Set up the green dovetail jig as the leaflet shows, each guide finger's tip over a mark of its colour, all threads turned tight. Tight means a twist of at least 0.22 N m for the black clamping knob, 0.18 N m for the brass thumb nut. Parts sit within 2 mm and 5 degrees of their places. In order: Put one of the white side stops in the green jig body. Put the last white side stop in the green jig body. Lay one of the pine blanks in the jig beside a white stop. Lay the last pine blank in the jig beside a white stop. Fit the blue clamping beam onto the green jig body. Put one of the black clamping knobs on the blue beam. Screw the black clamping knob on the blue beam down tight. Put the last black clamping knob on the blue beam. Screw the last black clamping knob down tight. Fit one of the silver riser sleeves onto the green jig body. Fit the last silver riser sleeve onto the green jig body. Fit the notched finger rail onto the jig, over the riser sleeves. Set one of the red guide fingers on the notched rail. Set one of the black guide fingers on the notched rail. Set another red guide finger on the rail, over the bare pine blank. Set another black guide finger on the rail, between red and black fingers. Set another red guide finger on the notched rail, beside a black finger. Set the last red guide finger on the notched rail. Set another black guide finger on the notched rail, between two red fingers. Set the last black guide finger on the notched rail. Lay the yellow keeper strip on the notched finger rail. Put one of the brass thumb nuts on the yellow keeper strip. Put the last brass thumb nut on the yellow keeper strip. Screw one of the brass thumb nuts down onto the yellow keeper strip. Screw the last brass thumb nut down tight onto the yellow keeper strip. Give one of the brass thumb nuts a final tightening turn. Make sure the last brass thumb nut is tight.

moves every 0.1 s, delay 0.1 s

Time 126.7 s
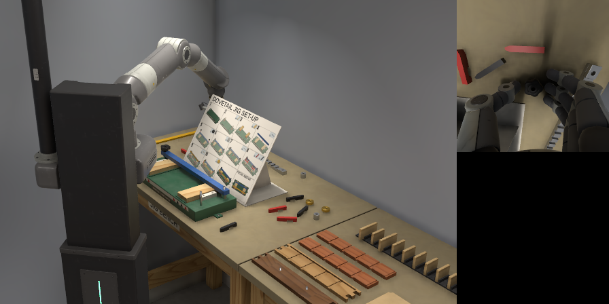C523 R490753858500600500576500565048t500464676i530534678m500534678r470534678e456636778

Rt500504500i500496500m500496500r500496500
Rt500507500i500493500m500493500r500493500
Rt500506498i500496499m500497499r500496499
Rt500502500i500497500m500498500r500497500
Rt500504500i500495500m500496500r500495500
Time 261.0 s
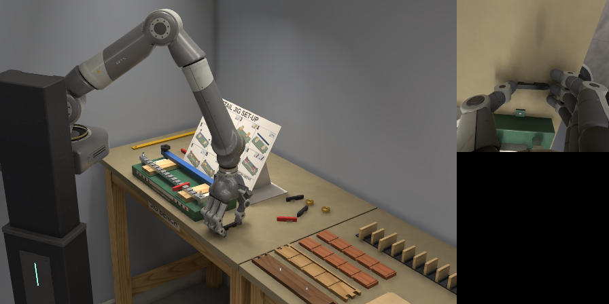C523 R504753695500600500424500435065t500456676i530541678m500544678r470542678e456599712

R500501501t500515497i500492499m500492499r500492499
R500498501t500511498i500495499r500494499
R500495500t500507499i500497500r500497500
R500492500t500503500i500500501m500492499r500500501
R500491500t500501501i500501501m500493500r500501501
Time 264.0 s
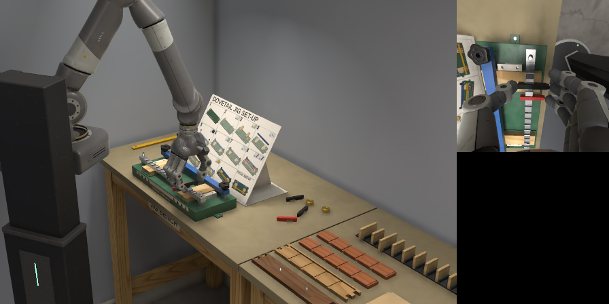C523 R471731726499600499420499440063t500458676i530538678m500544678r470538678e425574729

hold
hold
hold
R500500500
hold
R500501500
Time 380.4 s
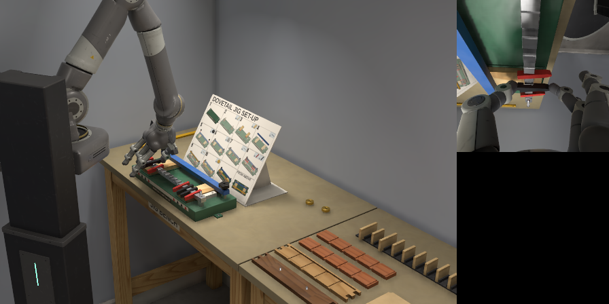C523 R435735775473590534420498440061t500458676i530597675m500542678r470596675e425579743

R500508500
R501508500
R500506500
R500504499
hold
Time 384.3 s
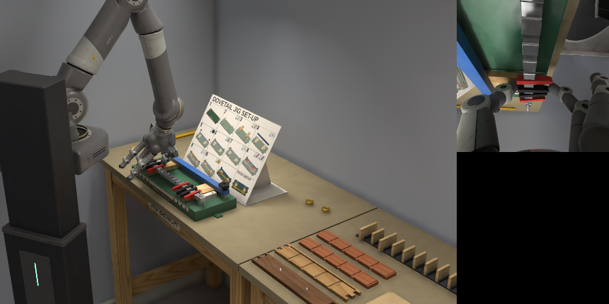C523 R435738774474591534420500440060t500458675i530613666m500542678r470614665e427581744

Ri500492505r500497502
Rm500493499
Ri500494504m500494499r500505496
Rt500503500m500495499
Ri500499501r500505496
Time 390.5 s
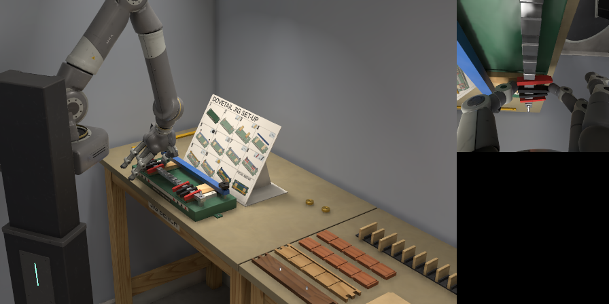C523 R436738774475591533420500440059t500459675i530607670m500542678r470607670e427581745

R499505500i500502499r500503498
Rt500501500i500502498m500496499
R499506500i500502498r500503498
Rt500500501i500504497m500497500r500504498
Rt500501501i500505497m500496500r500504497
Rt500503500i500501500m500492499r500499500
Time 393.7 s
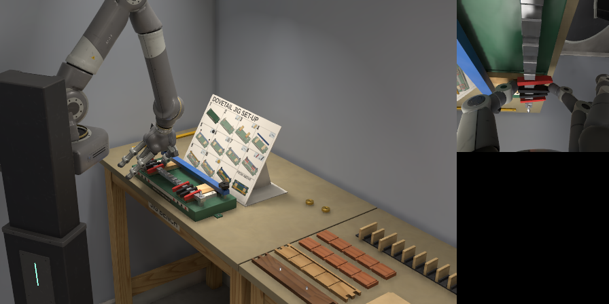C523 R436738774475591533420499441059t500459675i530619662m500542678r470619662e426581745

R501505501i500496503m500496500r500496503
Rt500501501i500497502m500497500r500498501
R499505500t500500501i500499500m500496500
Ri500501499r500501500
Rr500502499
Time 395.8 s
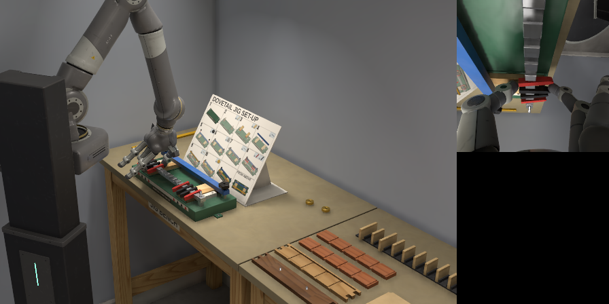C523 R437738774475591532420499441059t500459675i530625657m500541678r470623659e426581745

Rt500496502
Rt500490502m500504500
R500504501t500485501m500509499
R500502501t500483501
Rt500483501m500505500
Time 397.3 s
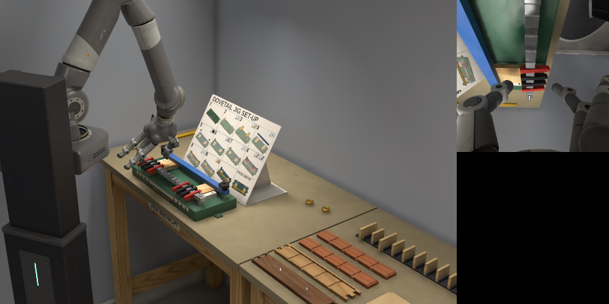C523 R436730774474591531419497441077t500449676i530625657m500549678r470623659e418575742

Rt500493502m500507502
Rt500479504m500521504
Rt500470502m500528502
Rt500468498m500528499
Rt500479497m500522496
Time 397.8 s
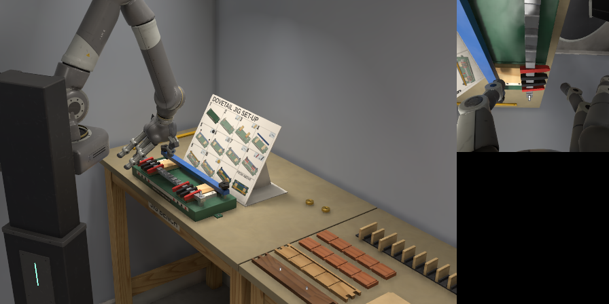C523 R436730774474591531420497441124t500425680i530625657m500573681r470623659e418575742

Rm500513497
Rt500492498
Rt500496499
R500499502t500503499m500495500r500502498
R501495510t500512500m500488500
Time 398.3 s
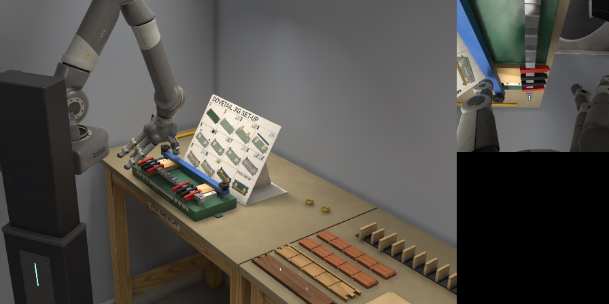C523 R436730774474591531419497441152t500408676i530625657m500590678r470623659e418575742

R502491519m500488500
R502493525t500510499m500489499
R502496527t500508499m500489499
R503497528t500507500m500488500e499503508
R503498529t500507499m500487500
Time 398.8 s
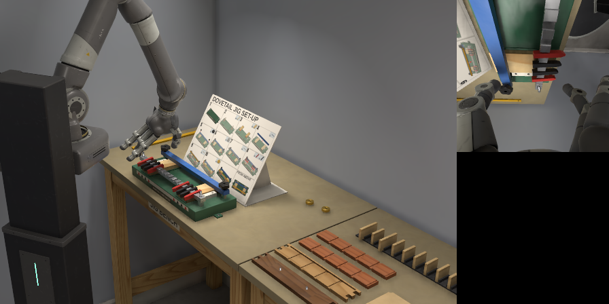C523 R437726786474591531420497441123t500424676i530625657m500570678r470622659e415575746

R503498529t500507500m500487501
R502498529t500508500m500487500
R502498528500499499500t500508500m500488500
R503498528501498499500t500509500m500488497
R503498529501497498500t500510500m500488491
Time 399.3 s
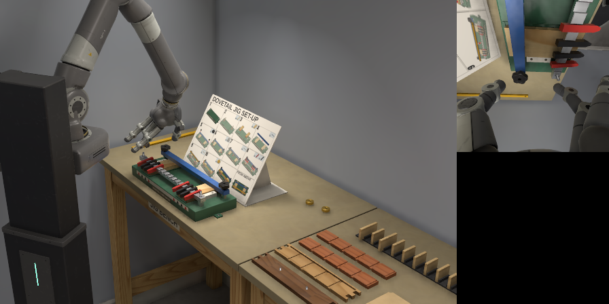C523 R439725802474592531420497440093t500434676i530625657m500551678r470622659e414577752

R503499528500496497500t500510500m500487485
R502498527500494496500t500510500m500488486
R502499524501492496500t500510500m500490491
R502500520501491496500t500510496m500491496
R501499517501491495500t500512490m500494499
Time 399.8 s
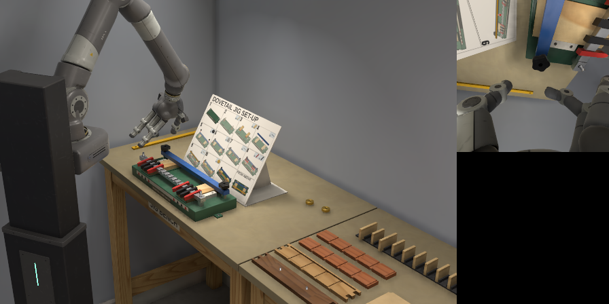C523 R440725817476593528428502431060t500448676i530625657m500531661r470622659e412581759

R501499516500491495500t500512486m500496500
R501500516500491495500t500512485
R501500516500491496500t500510490
R501500516500491496500t500508495
R502500515500491496500t500506499
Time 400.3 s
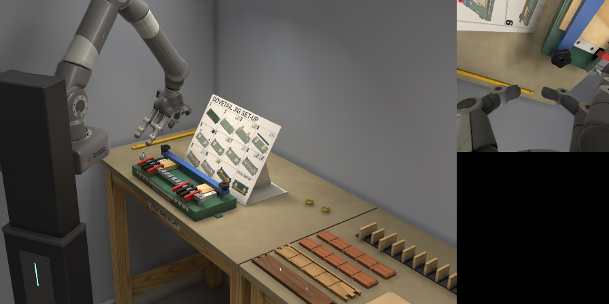C523 R441725826479595524442508419035t500467658i530625657m500526660r470622659e409583764

R501500515500491496500t500495504i500499501m500497498r500502498
R501499516500491496500t500503501i500499500m500500499r500503497
R501499516500491496500t500503500m500501500
R501500516500491496500i500501499r500504496
R502500515500491496500i500505496
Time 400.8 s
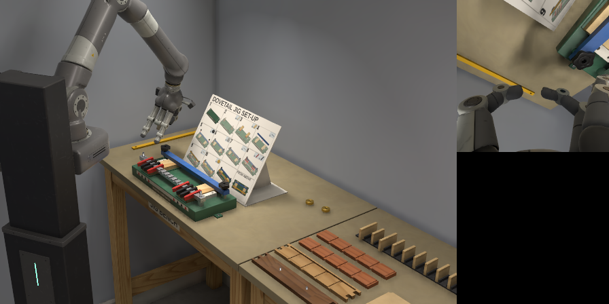C523 R441725835482596520458511410031t500471658i530620661m500525659r470622660e408586769

R501500515500491496500i500505496
R501500516499491496500
R501501516499491496500e501508508
R501502516500491497500e502508507
R502503515500491497500e500509509
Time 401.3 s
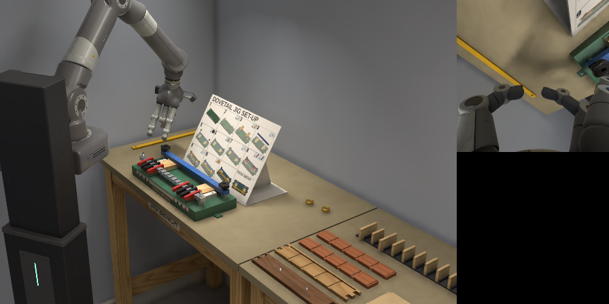C523 R442725844486598516476513404031t500472658i530624658m500526660r470622660e407590774

R501504515499491497500
R500506516499491497500
R501506516499491497500
R502508516499491497500
R502509516500491497500
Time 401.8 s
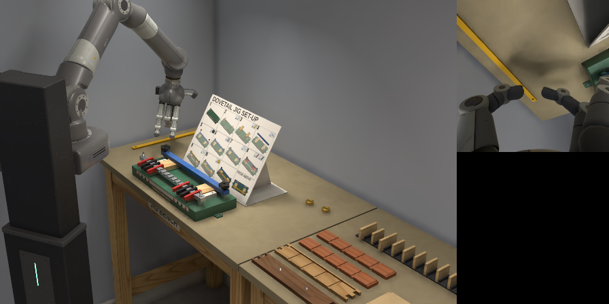C523 R443728852489599512494511401031t500472658i530623658m500526660r470622660e406597780

R501510516500490497500
R501510515499490497500
R501509515499491497500
R501510516499491497500
R501510516499491497500
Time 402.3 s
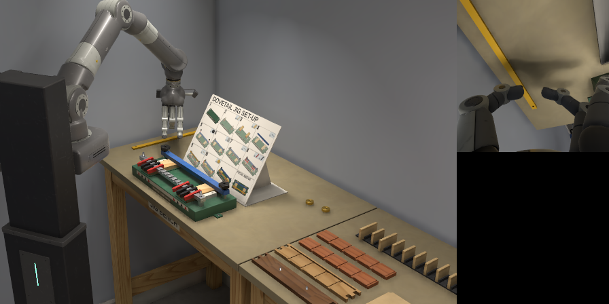C523 R443733861492599508514509401031t500472658i530623658m500526660r470622660e406606787

R501510516499491497500
R502510515499490497500
R501510515499490498500
R501510516499491498500
R502510516498491498500
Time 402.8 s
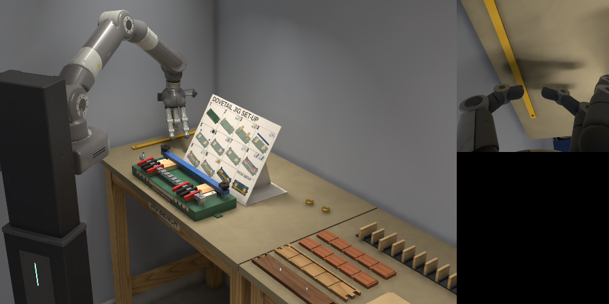C523 R444739870496600504532505406031t500472658i530623658m500526660r470622660e406616793

R501510516498491498500
R501510515499491498500
R501510515499490498500
R501511516498490498500
R501513516498491498500
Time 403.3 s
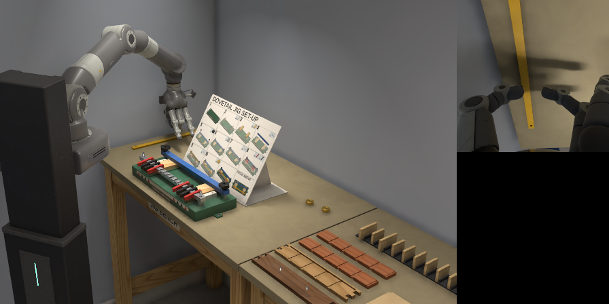C523 R445745879499600500550500413031t500472658i530623658m500526660r470622660e407630798

R502515515499492498500
R501515510499494499500
R500514505500497500500
R500508502
R500502500
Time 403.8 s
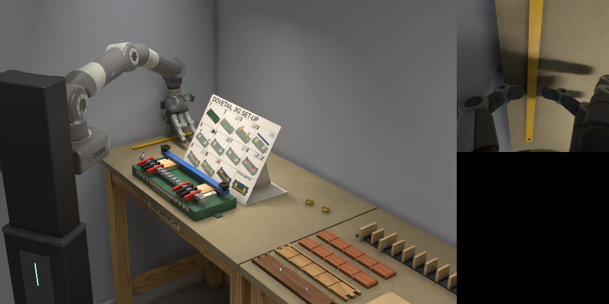C523 R445752884501600497559497419031t500472658i530623658m500526660r470622660e408647801

R500500499500500500500
hold
hold
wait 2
R501500501
hold
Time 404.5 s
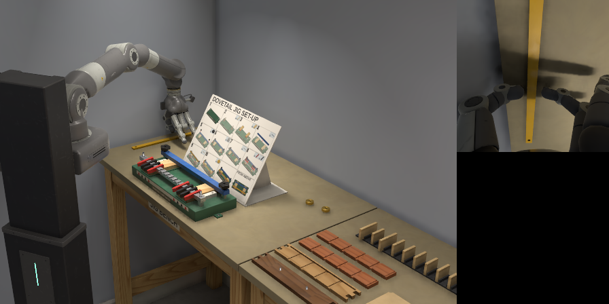C523 R445753884501600498559497419031t500472658i530623658m500526660r470622660e408647801

hold
R500499500
hold
hold
R500504500
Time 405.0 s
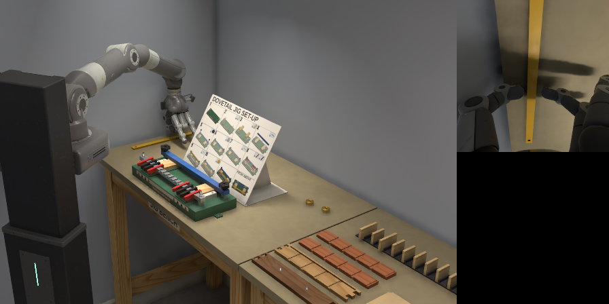C523 R446752884501600498559497419031t500472658i530623658m500526660r470622660e408648801

R500510500
R500512500
R500510501
R500508500
R500506500
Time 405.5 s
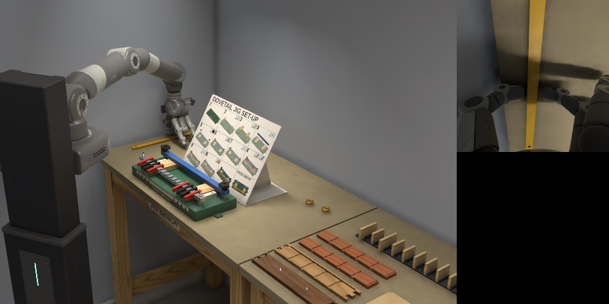C523 R445757884501600497559497419031t500472658i530623658m500526660r470622660e408652802

R500505499
hold
R500504499
R500504499499500499500
hold
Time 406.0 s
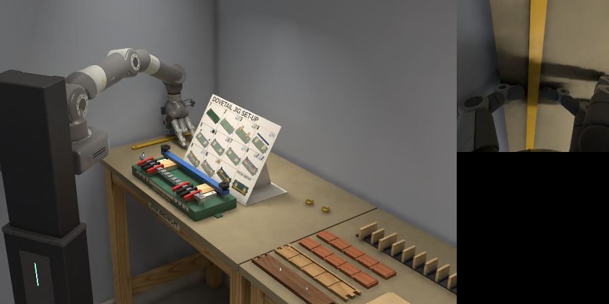C523 R445758885501600498559498419030t500472657i530623658m500526660r470622660e408652802

Rm500500501r500503497
Rt500504501m500496500
hold
Rm500495500
Rt500503501m500496501
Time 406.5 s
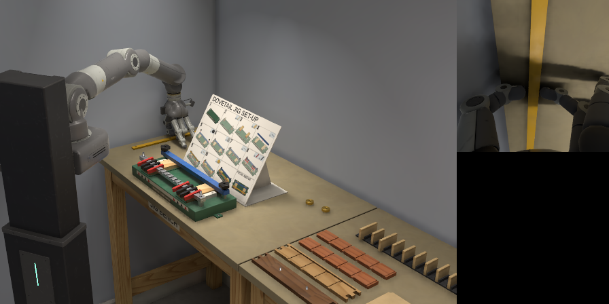C523 R445758885501600499559498419024t500475657i530623658m500522660r470621660e408652802

R502504498m500496501
Rt500503501m500501500
Rt500503501
Rt500503501
Rt500503501
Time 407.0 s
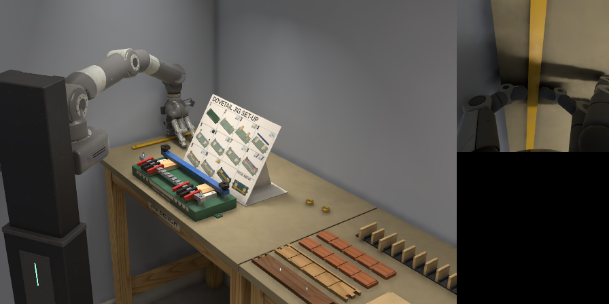C523 R445758885502600498559498419019t500479657i530623658m500522660r470621661e408652802

Rt500503500
Rt500503500
Rt500501499i500500499m500495498r500503497
R501502498i500499501r500501499
R501499498i500498501m500495498
R500495498t500501500i500499500r500501499
R499491500t500502500m500497500r500501499
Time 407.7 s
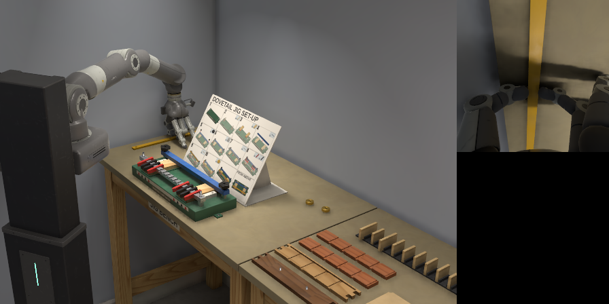C523 R446758885502600498559497419016t500480657i530621661m500519659r470619662e408652802

R499489501i500497503
R499489500t500502499i500497503m500497499
R500491499t500503499i500496503m500496498r500502498
R500493500t500502501i500506494m500498501r500508493
R500497500t500503502i500508493m500498503
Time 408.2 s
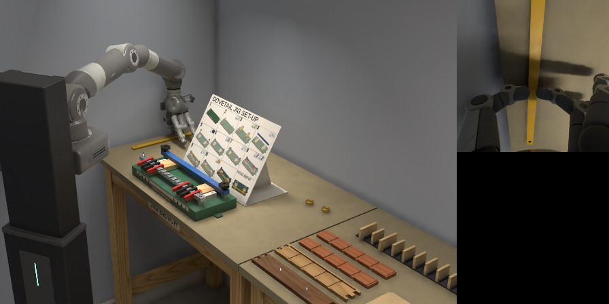C523 R445753884502600498559497419009t500483656i530617664m500515658r470616664e407648802

R500499500t500503501m500498502
Rt500504501m500496501
Rt500504500m500495500
Rt500504500m500495500r500502498
R500500500t500493500m500507500r500503497
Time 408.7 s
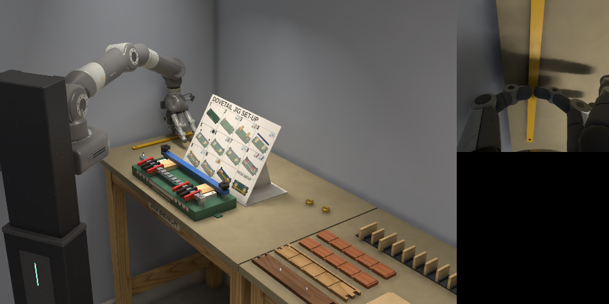C523 R445752884502600498559497419000t500487658i530624657m500511660r470623659e407647802

Rt500484500m500516500
hold
hold
hold
hold
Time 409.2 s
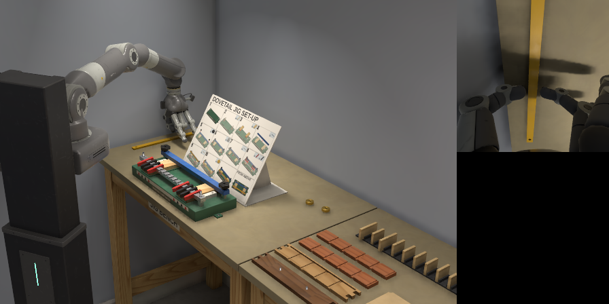C523 R445752884502600498559497419027t500474658i530624657m500524660r470622659e407647802

hold
hold
hold
Rt500499500
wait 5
R499500500
hold
Rt500500501
hold
hold
R500498500t500501500
R500497499
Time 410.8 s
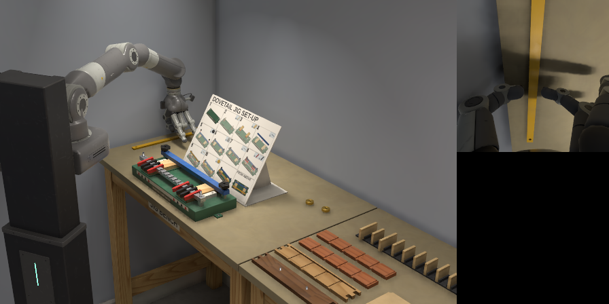C523 R445752885502600498559497419030t500472659i530624657m500525660r470622659e407647802

R500501499
R500505499
R500505500
hold
hold
